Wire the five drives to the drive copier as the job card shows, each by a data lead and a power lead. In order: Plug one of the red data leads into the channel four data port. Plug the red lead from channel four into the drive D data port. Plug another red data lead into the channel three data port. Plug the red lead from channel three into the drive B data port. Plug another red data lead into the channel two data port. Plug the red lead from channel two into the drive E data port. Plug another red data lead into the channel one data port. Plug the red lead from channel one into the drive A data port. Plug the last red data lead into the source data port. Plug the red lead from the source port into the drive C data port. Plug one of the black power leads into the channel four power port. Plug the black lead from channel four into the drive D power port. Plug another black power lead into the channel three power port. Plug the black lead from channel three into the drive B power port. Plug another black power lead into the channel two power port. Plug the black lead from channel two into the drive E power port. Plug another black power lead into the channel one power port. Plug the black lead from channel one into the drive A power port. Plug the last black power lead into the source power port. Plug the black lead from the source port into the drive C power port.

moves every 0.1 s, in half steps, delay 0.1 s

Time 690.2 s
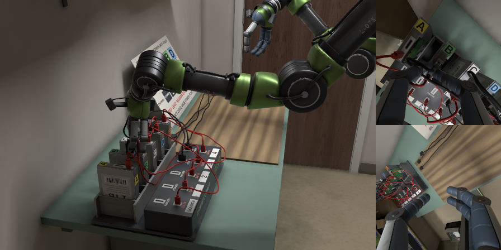C526 R556596591467592481571538560032t500475645i512524646m488524647e644601570 L464631488481598493469501595010t500497639i512484644m488457647e566583465

L501478499
L501480499
L501484499
hold
hold
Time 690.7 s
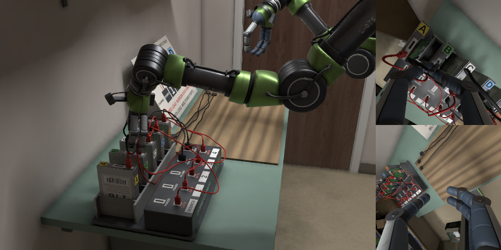C526 R556596591467592481571538560032t500475645i512524646m488524647e644601570 L464628488481598493469500595010t500497639i512484644m488457647e565583465

hold
hold
L501502501496500493500
L497506503491500486500
L496508504488500480500
L494508503488500478500
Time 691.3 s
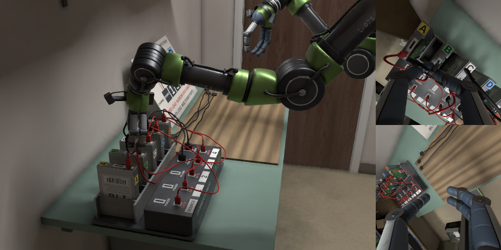C526 R557596591467592481571538560032t500475645i512524646m488524647e644601570 L464628488486599491469504595010t500497639i512484644m488457647e562580466

L496510504487500476500
L497510503488500478500
L499508501
L500508500
hold
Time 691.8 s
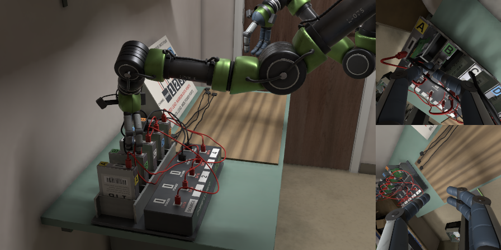C526 R556596591467592481571538560032t500475645i512524646m488524647e644601570 L463630489499599483470516594010t500497639i512484644m488457647e554573468

L503502500499500499500
hold
hold
hold
hold
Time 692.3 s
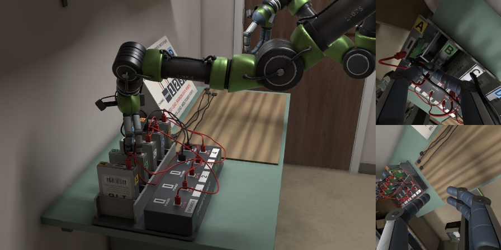C526 R556596591467592481571538560032t500475645i512524646m488524647e644601570 L463631489501598482471517594010t500497639i512484644m488457647e553571469

L501500499
hold
hold
hold
L503500500
L503502500
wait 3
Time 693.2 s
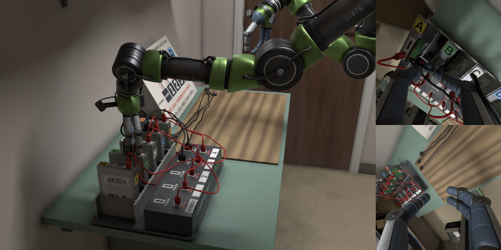C526 R556596591467592481571538560032t500475645i512524646m488524647e644601570 L462632489501598482471517594010t500497639i512484644m488457647e553571469

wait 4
L504502499
hold
hold
L501500499
hold
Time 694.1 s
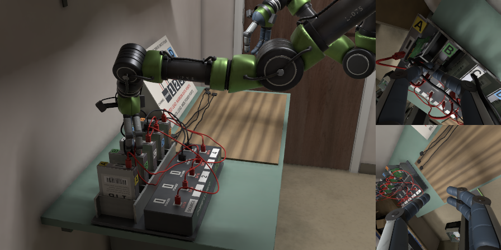C526 R556596591467592481571538560032t500475645i512524646m488524647e644601570 L463632489501598482471517594010t500497638i512484644m488457647e553572469

hold
hold
hold
L503502497
hold
hold
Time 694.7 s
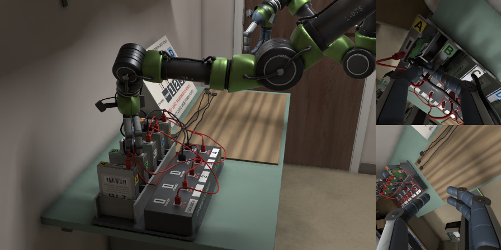C526 R557596591467592481571538560032t500475645i512524646m488524647e644601570 L463632489501598482471517594010t500497638i512483644m488457647e553571469

L501502499
L500500500501500501500
L501502499503500508500
L504504499504500515500
L507508496505500521500
L510510496506500523500
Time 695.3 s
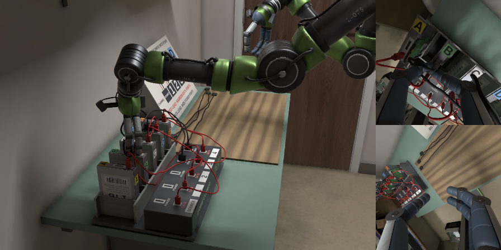C526 R556596591467592481571538560032t500475645i512524646m488524647e644601570 L462632489497599484470515594010t500497638i512483644m488457647e555573468

L510512496506500520500
L510514496504500515500
L507518496
L507520496501500504500
L507522496
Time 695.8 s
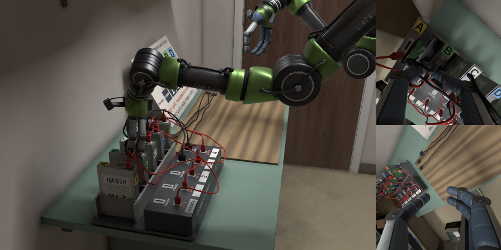C526 R557596591467592481571538560032t500475645i512524646m488524647e644601570 L463632489484598487468508595010t500497638i512483644m488457647e563580467

L506524494
hold
L506522494
hold
hold
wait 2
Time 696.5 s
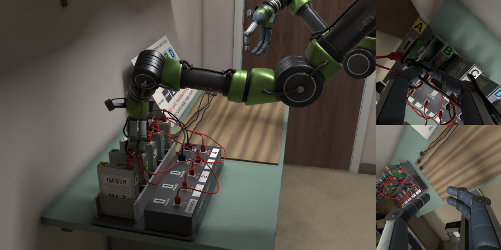C526 R557596591467592481571538560032t500475645i512524646m488524647e644601570 L463633489483598487468507595010t500497638i512483644m488457647e563581467

R497498494
hold
hold
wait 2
L506512494
L504504496
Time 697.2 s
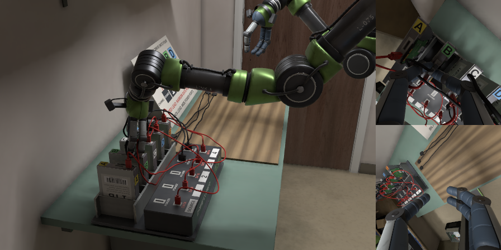C526 R557596591467592481571538560032t500475645i512524646m488524647e644601570 L463633489483598487468507595010t500497638i512483644m488457647e563581467

L504496499
L503490500
R501498499 L503490500
hold
hold
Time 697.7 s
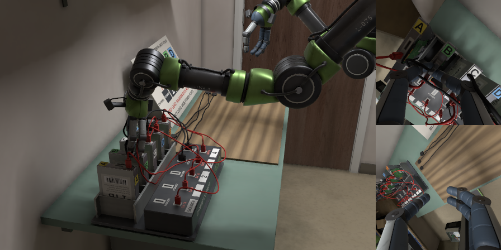C526 R556596591467592481571538560032t500475645i512524646m488524647e644601570 L463632489484598487468507595010t500497638i512483644m488457647e563581467

hold
R501500499
hold
hold
R503500500
R504500501
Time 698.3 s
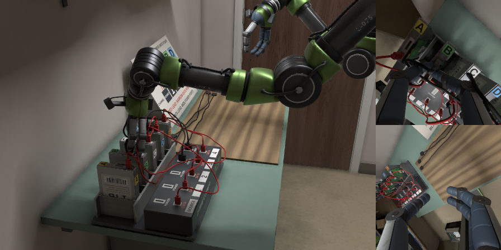C526 R556596590467592481571538560032t500475645i512524646m488524647e644601570 L463632489484598487468507595010t500497638i512483644m488457647e563581467

R506500503
hold
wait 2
L503502500
L503506500
hold
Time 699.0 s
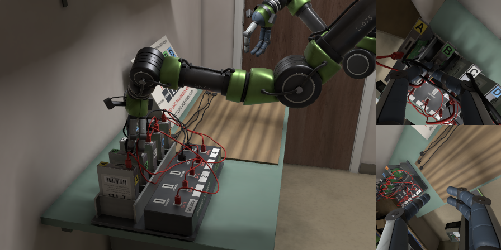C526 R556596591467592481571538560032t500475645i512524646m488524647e644601570 L463632489484598487468507595010t500497638i512483644m488457647e563581467

hold
hold
Lt500518508i500490500
Lt500536510i500484499
Lt500540511i500484498
Lt500524504i500490500
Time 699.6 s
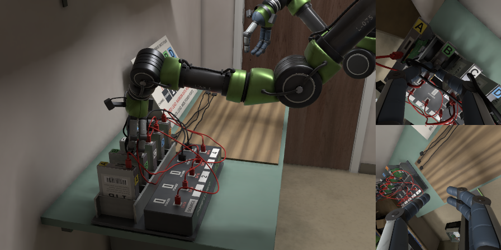C526 R556596591467592481571538560032t500475645i512524646m488524647e644601570 L463633489484598487468508595027t500511645i512477644m488457647e563581467

Lt500495499i500501502
Lt500484497i500506503
Lt500484497i500507502
Lt500490498i500505501
hold
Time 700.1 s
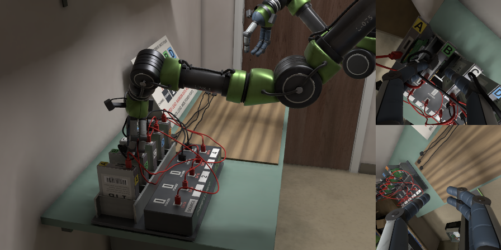C526 R556596591467592481571538560032t500475645i512524646m488524647e644601570 L463633489484598487468507595037t500519647i512473646m488457647e564581467

hold
hold
L497496497506498494500
L496494496510496487500
L493492493512494481500
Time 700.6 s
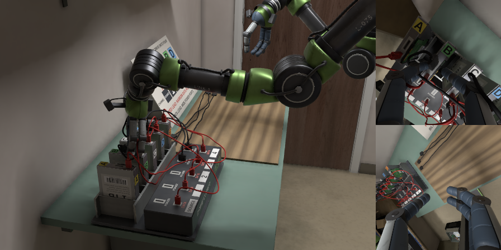C526 R556596591467592481571538560032t500475645i512524646m488524647e644601570 L463633489485598488468507595031t500515646i512475646m488457647e563581467

L491492494512492481500
L490492493514492480500
L490492493512492481500
L494494494510494487500
hold
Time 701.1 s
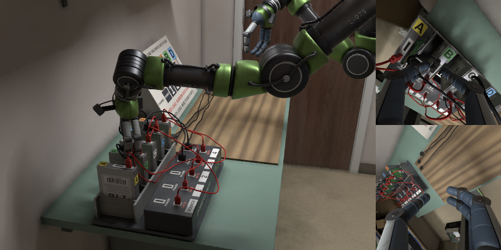C526 R556596591467592481571538560032t500475645i512524646m488524647e644601570 L461632488499600496464503593031t500515646i512475646m488457647e555574465

hold
hold
hold
Li500505501
hold
Li500504500
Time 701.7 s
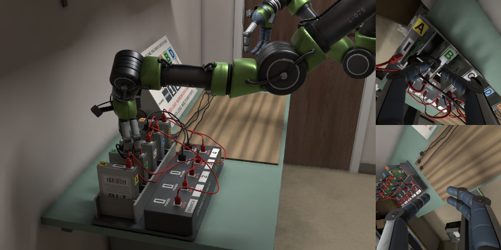C526 R556596591467592481571538560032t500475645i512524646m488524647e644601570 L461632488501600498463502593030t500515646i512478647m488457647e553572464

hold
hold
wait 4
L500494497506500494500
L496492493511498491500
L493490490517496488500
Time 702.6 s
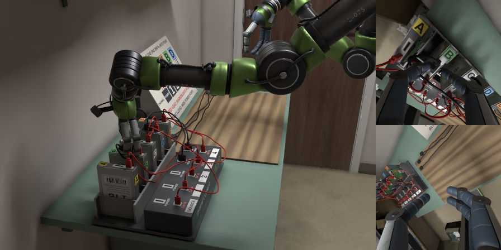C526 R556596591467592481571538560032t500475645i512524646m488524647e644601570 L460631487503600500463501593029t500515646i512480647m488457647e552570464

L493490487518496487500
L493490487518496487500
L494490489518496487500
L498490493
L500492497
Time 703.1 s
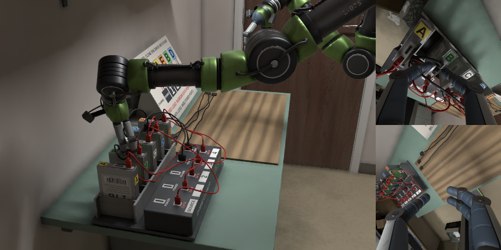C526 R556596591467592481571538560032t500475645i512524646m488524647e644601570 L459630486511599512460494592029t500515646i512480647m488457647e546564461

L503496497503500497500
hold
hold
hold
hold
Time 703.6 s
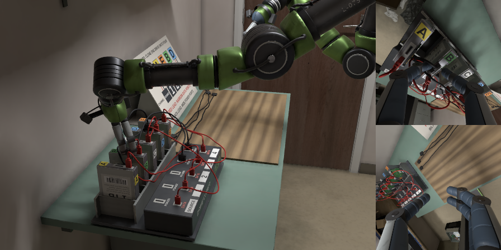C526 R556596591467592481571538560032t500475645i512524646m488524647e644601570 L459629485513598514460493591029t500515646i512480647m488457647e544561460

hold
Li500508500
hold
Li500507500
hold
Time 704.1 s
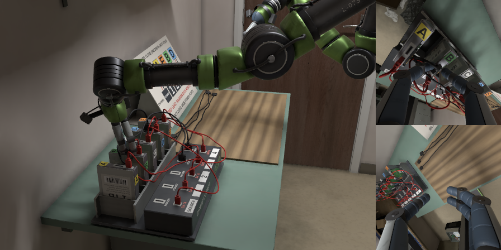C526 R556596591467592481571538560032t500475645i512524646m488524647e644601570 L459629485513598514460493591026t500515646i512486647m488457647e544561460

hold
hold
hold
hold
hold
L506496500506504503500
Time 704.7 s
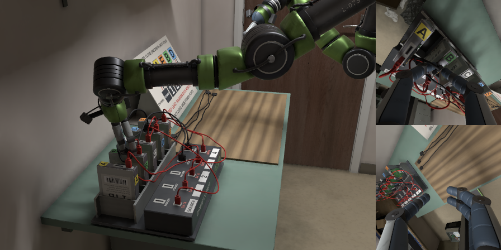C526 R556596591467592481571538560032t500475645i512524646m488524647e644601570 L459629485513598514460493591025t500515646i512488647m488457647e544561460

L507496498509510506500
L507496496511514506500
L507498496511514506500
L506496497510510504500
hold
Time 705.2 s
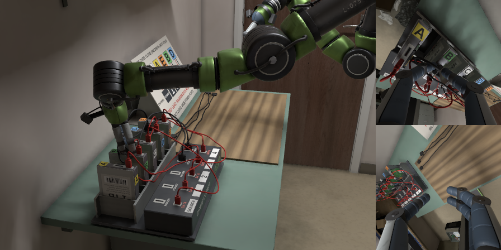C526 R556596591467592481571538560032t500475645i512524646m488524647e644601570 L459629485511598519466486593025t500515646i512488647m488457647e544562458

hold
hold
hold
hold
L506498500
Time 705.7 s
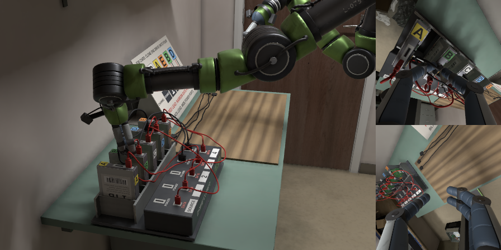C526 R556596591467592481571538560032t500475645i512524646m488524647e644601570 L459629485511597520468484593025t500515646i512488647m488458647e544562458

L507500498
L510500498
L510500498
L510498498
L508498500
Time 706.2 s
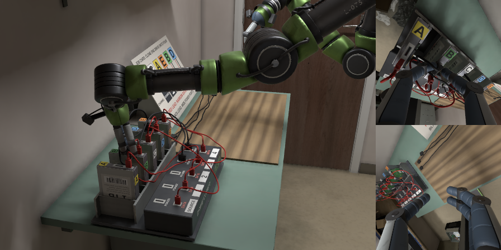C526 R556596591467592481571538560032t500475645i512524646m488524647e644601570 L460629485511597520468484593025t500515646i512488647m488458647e545563458

L508498500
hold
hold
hold
L503498500
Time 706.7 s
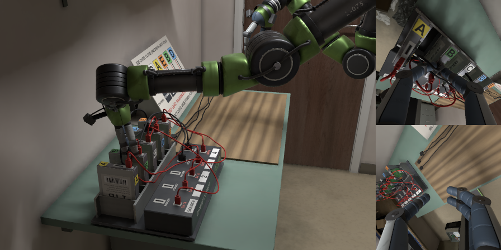C526 R556596591467592481571538560032t500475645i512524646m488524647e644601570 L461629485511597520468484593025t500515646i512488647m488458647e546564457

Lt500490498i500509496
Lt500480492i500517490
Lt500479491i500518489
Lt500472482i500524485
Lt500467476
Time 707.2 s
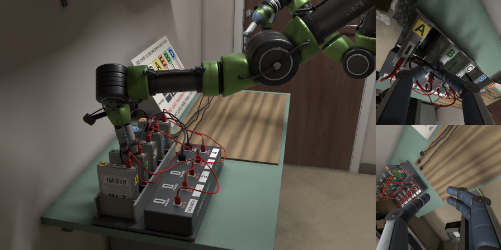C526 R556596591467592481571538560032t500475645i512524646m488524647e644601570 L461630485511597520468484593015t500505643i512490644m488458647e546564457

Lt500468473
Lt500469472
Lt500470471
hold
hold
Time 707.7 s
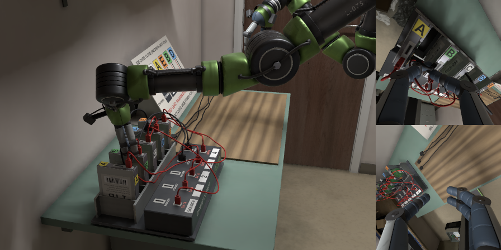C526 R556596591467592481571538560032t500475645i512524646m488524647e644601570 L461629485511597520468484593000t500484627i512477649m488457647e546564457

hold
Lt500518517
Lt500518517
hold
hold
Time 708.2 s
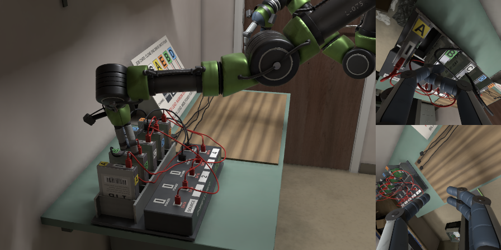C526 R556596591467592481571538560032t500475645i512524646m488524647e644601570 L461630485511597520468484593000t500484628i512504638m488458647e546564457

L503488500t500527516i500490505m500521500
L503478500t500540517i500471509m500516500
L503470500
L503468500t500529508i500471508
L503468500
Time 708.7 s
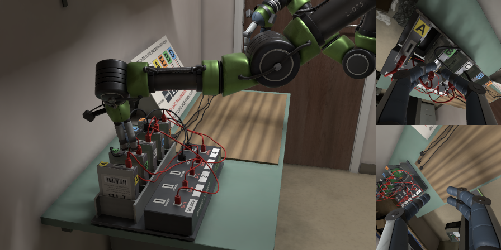C526 R556596591467592481571538560032t500475645i512524646m488524647e644601570 L461627485511597520468484593024t500519645i512483645m488473647e547565457

L503468500500502500500m500501500
L500476503497512506500i500498500
L496484504495524514500
L494492506492534520500
L493494504492538523500m500501500
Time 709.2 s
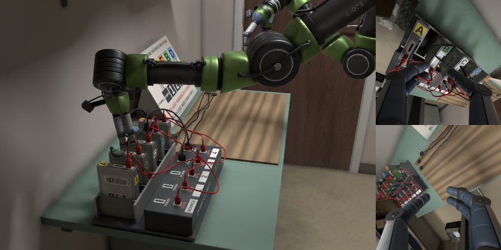C526 R556596591467592481571538560032t500475645i512524646m488524647e644601570 L460622485508598518476484596036t500527646i512474647m488474647e547565458

L493496504492538523500
L493496504492538523500
L493496504490538521500m500500499
L493496504490538521500
L493496504490538521500
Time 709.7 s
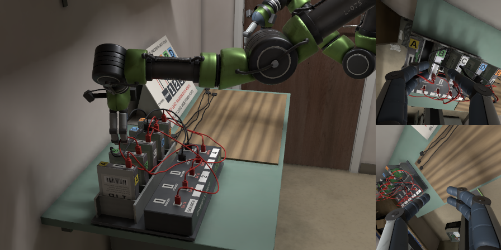C526 R556596591467592481571538560032t500475645i512524646m488524647e644601570 L458622486496599511504489599036t500527646i512474647m488475646e546564460

L493496504492538523500
L493496504492538523500
L493496504492538523500
L493496504490538524500m500499501
L493496504490538524500m500498501
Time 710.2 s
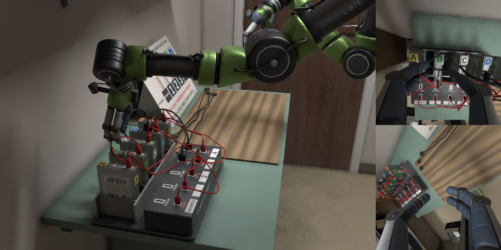C526 R556596591467592481571538560032t500475645i512524646m488524647e644601570 L455621487481598508534499594036t500527646i512474647m488475646e546564461

L494498503490538521500
L494496503492536520500
L496496501493526516500
hold
hold
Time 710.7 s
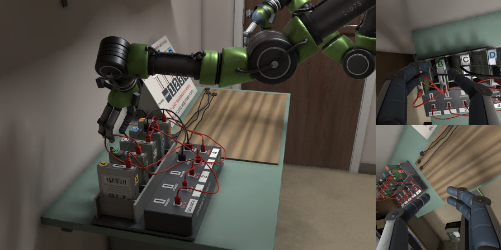C526 R556596591467592481571538560032t500475645i512524646m488524647e644601570 L453621487470595508553509584036t500527646i512474647m488474647e547565463

hold
hold
L510498501503488494500
L516498501504476490500
L521498504507466487500
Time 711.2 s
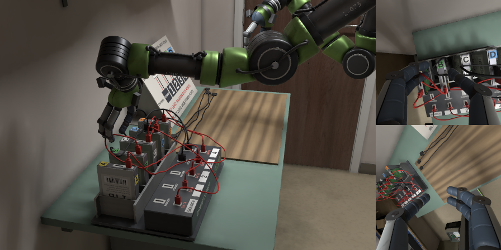C526 R556596591467592481571538560032t500475645i512524646m488524647e644601570 L454621487471595508551508586036t500527646i512474647m488474647e547566463

L524498504505462486500
L524496504505462486500
L524496504505462486500m500501500
L524496504507462487500
L523496503507464487500
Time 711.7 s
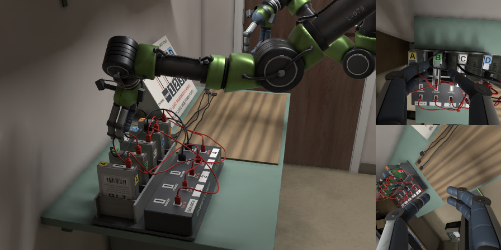C526 R556596591467592481571538560032t500475645i512524646m488524647e644601570 L458621488479598505528501596036t500527646i512474647m488473647e551570463

L517498503506472491500
hold
hold
hold
hold
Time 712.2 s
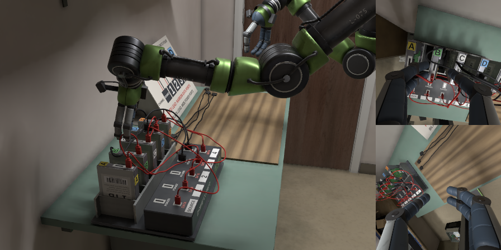C526 R556596591467592481571538560032t500475645i512524646m488524647e644601570 L460621488483598505513497599036t500527646i512474647m488474647e554573462

Li500505500m500488500
Lm500471500
Lm500474501
Lm500481501
Lm500487500
Lm500489500
